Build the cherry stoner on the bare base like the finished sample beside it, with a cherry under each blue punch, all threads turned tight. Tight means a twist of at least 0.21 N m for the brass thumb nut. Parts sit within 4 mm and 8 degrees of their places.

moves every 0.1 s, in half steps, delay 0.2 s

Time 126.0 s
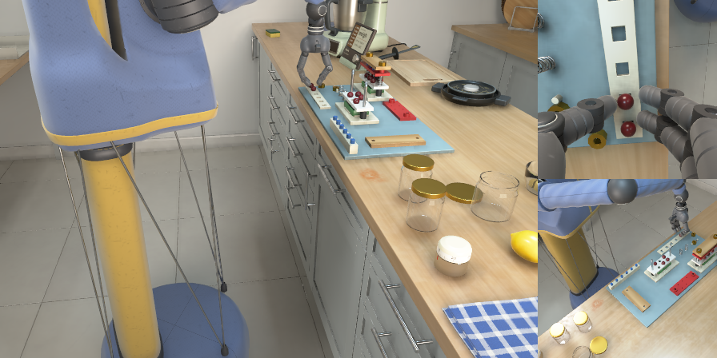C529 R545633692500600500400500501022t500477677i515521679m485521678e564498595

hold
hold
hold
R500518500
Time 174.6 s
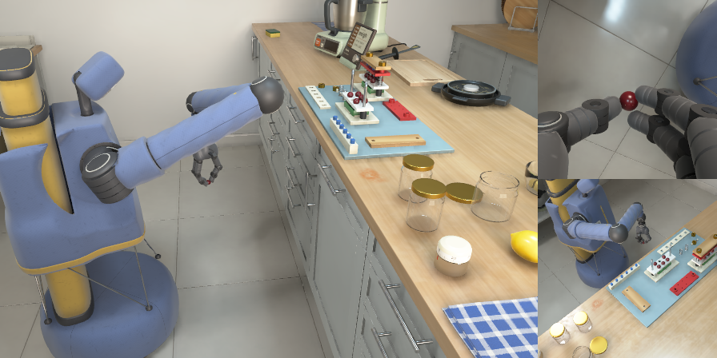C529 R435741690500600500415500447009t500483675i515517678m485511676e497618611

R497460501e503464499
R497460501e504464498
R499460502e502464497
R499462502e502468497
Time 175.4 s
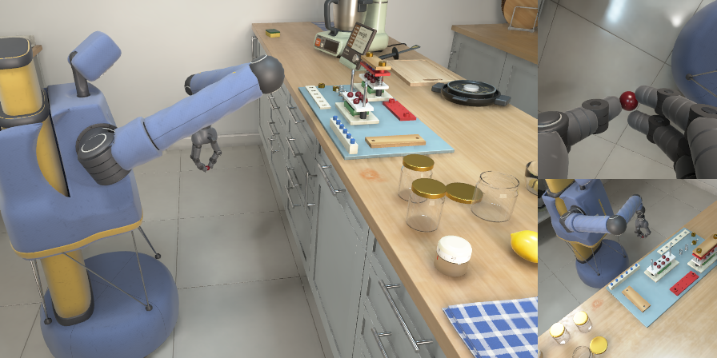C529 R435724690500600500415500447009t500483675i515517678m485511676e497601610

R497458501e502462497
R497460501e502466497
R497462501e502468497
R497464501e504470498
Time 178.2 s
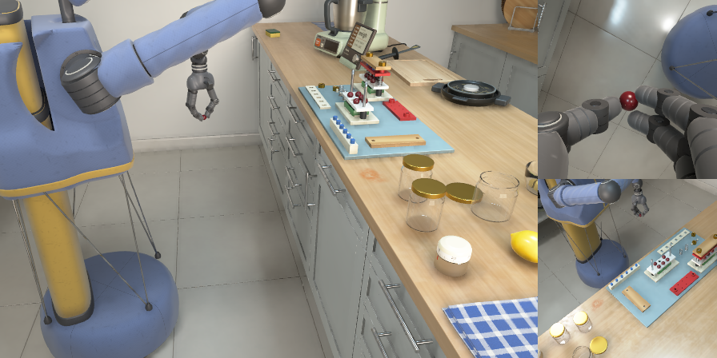C529 R435665690500600500415500447009t500483675i515517678m485511676e497541611

R499460502e502464497
R499464502e502468497
R497468501t500504499i500492497m500499500e504472498
R497474501e504476501
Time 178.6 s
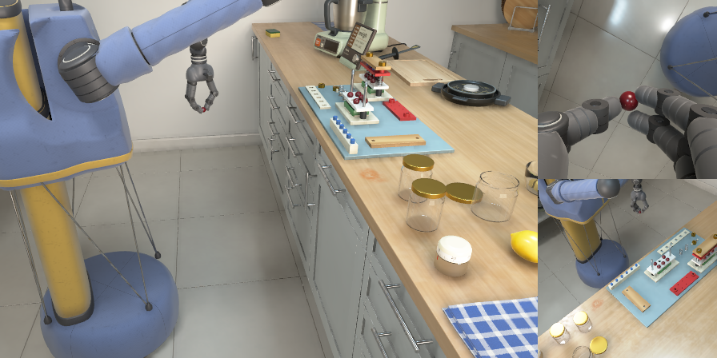C529 R435657690500600500415500447009t500483675i515517678m485511676e497533611

R497482501e504484501
R496488502e504492498
hold
hold
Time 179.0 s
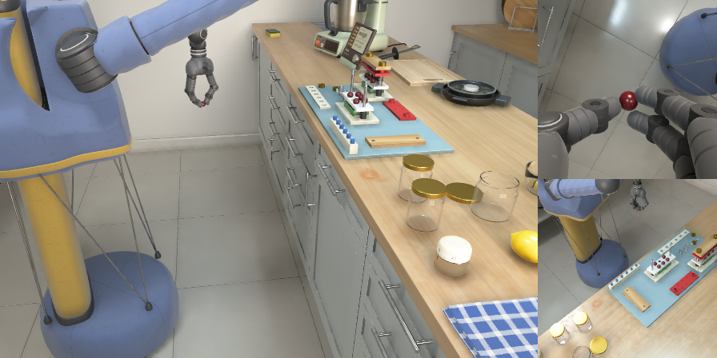C529 R435653690500600500416500447009t500482676i515517677m485511676e497529611

hold
R497494501
R497486501e503490495
R497474501e503478495
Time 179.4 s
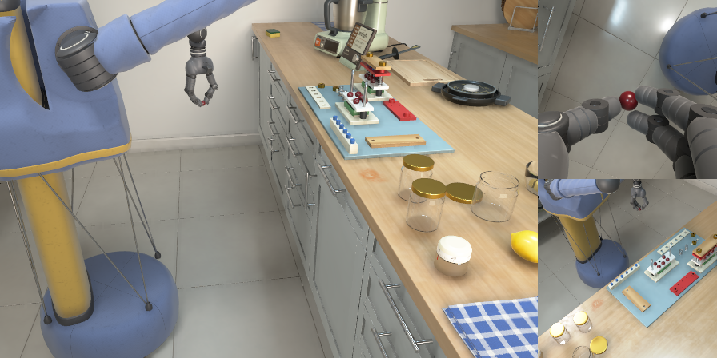C529 R435652690500600500415500447009t500482676i515517677m485511676e497529611

R499464502e503470495
R497456501e502464494
R497452501e502462494
R497452501e502462494
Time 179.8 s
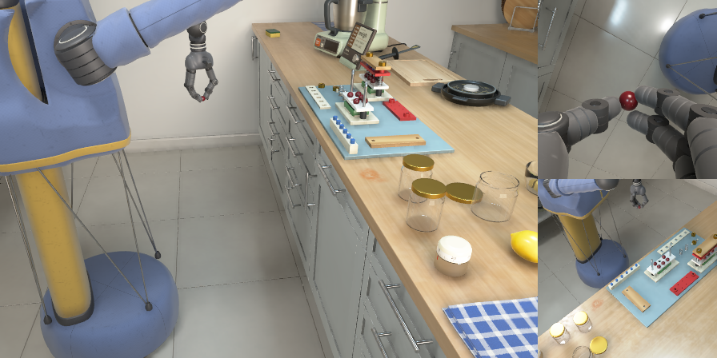C529 R435645690500600500415500447009t500482676i515517677m485511676e497522611

R497460501e503466495
R497462501e502468497
R497462501e502468497
R497466501e504470498
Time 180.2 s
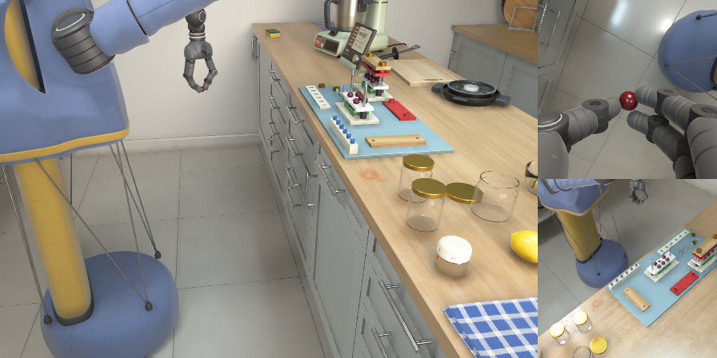C529 R435636690500600500415500447009t500482676i515517677m485511676e497513610

R497464501e504466498
R496458502e502462497
R496458502e502464497
R497462501e503466495
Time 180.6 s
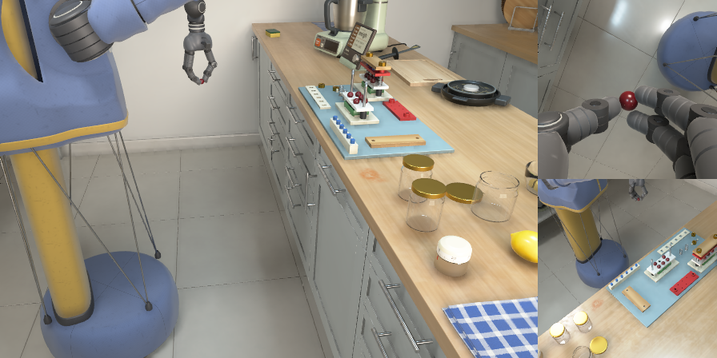C529 R435628690500600500415500447009t500482676i515517677m485511676e497505611

R497464501e505468496
R497460501e505466496
R497454501e503460495
R497456501e502462497
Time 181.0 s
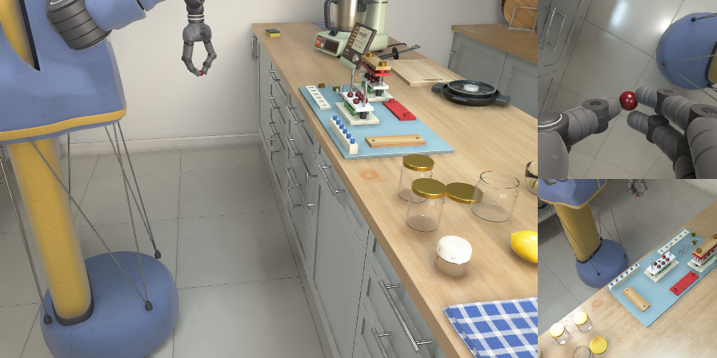C529 R435619690500600500415500447009t500482676i515517677m485511676e497497611

R496458502e502464497
R496462502e502466497
R497464501e503468495
R497464501e505468496
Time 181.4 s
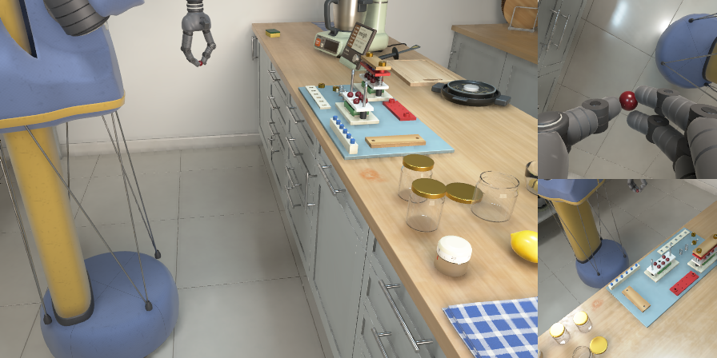C529 R435610690500600500415500447009t500482676i515517677m485511676e497488611

R497464501e504466498
R497468501e504470501
R496478502e506482499
Re504494498
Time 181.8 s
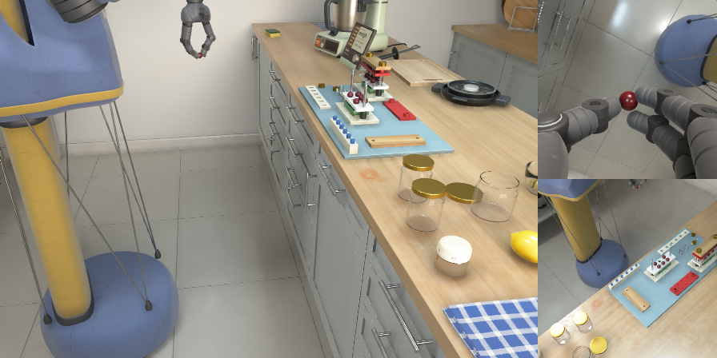C529 R435604690500600500415500447009t500482676i515517677m485511676e497482611

hold
hold
hold
R497496501
B502496500
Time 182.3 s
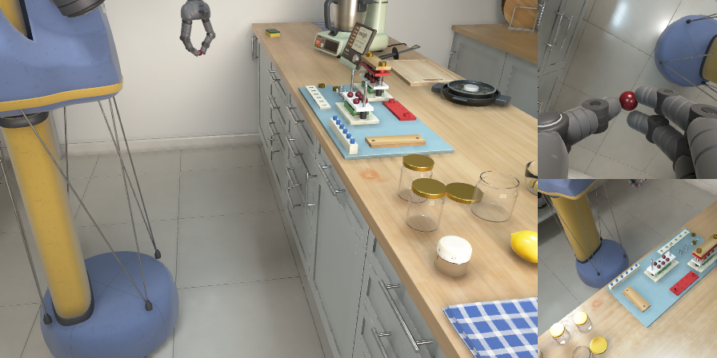C529 R435602690500600500415500447009t500482676i515517677m485511676e497479611

B506489500
B511481500
B516473500
B521465500
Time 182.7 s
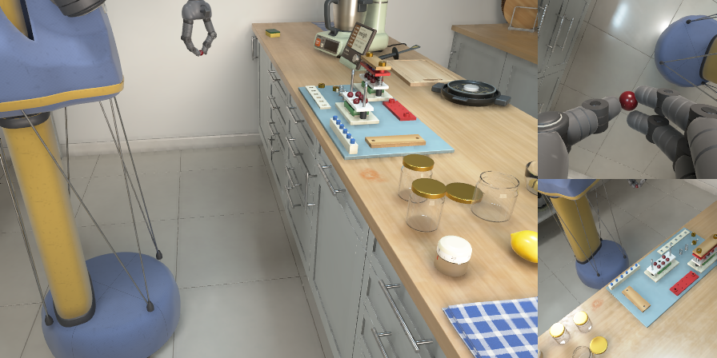C529 R437602688501600500416500446009t500482676i515517677m485511676e499479610

B524459500
B527454500
B530449500
B533445500
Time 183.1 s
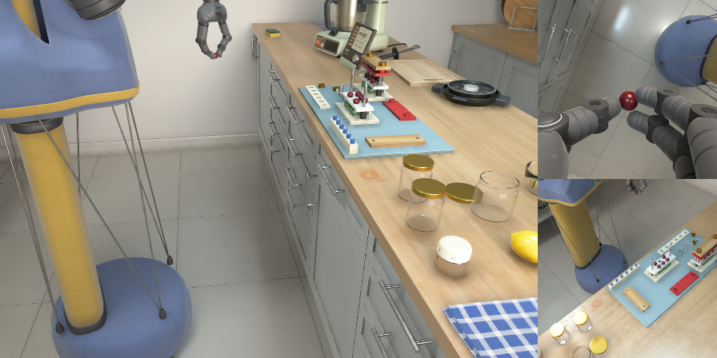C529 R454602677500600500415500447009t500482676i515517677m485511676e513479600

B533444500
B533444500
B534443500
B532445500
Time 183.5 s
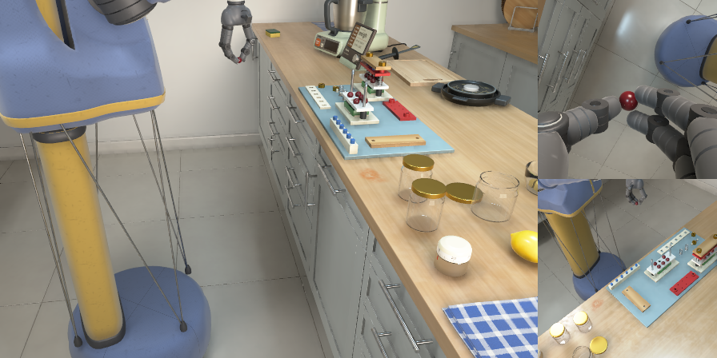C529 R480602659500600500415500447009t500482676i515517677m485511676e542479580

Rt500506498i500493498 B530448500
B528454500
B525459500
B520465500
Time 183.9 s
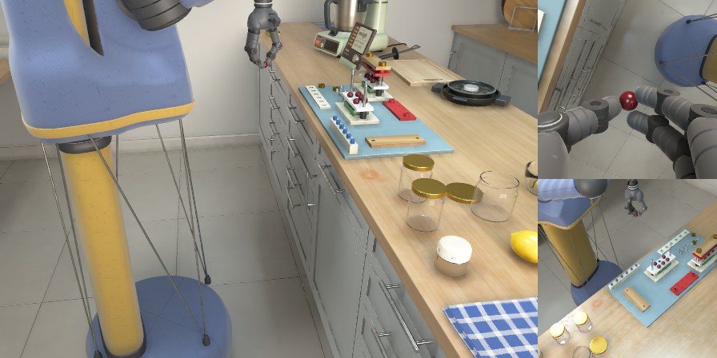C529 R501602644500600500416500446009t500483676i515517678m485511676e563479566

B516471500
B512479500
B507488500
hold
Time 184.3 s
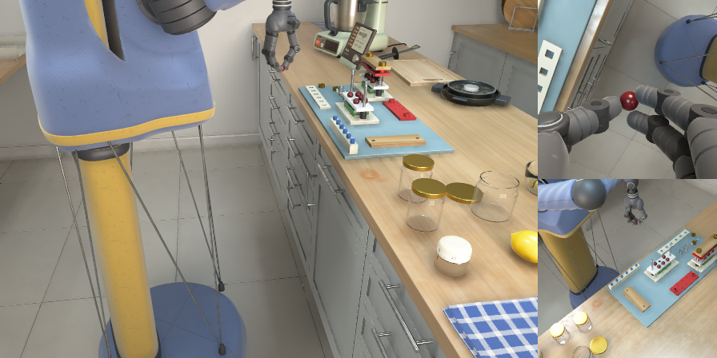C529 R513602635500600500416500446009t500483676i515517678m485511676e575479557

hold
hold
hold
hold
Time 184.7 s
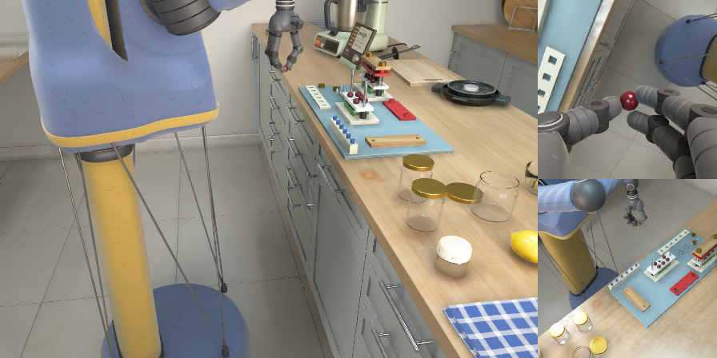C529 R514602635500600500416500446009t500483676i515517678m485511676e576479557

R520490499
R542482499500498500500
R570490498500496500500
R595506498500494500500
